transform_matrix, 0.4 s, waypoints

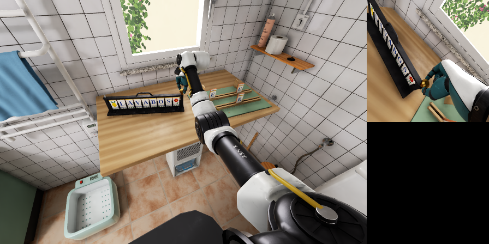R 699 -351 126, 0 0 -100, 99 16 0, 11, tips 13 28 125, 16 63 125, 7 45 69, -10 41 62, -22 41 56. Base. Camera 91 -42 570, 62 -33 -72, -45 -89 2
matrix: -0.159 0.987 0.002 0.699 0.987 0.159 -0.001 -0.351 -0.002 0.002 -1.000 0.126; gripper: 0.011; thumb: 0.013 0.028 0.125; index: 0.016 0.063 0.125; middle: 0.007 0.045 0.069; ring: -0.010 0.041 0.062; little: -0.022 0.041 0.056
base: 0.000 0.000 0.000

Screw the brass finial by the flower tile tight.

matrix: -0.158 0.987 0.002 0.699 0.987 0.158 -0.001 -0.350 -0.001 0.002 -1.000 0.126; gripper: 0.018; thumb: 0.013 0.023 0.124; index: 0.017 0.068 0.126; little: -0.021 0.041 0.055
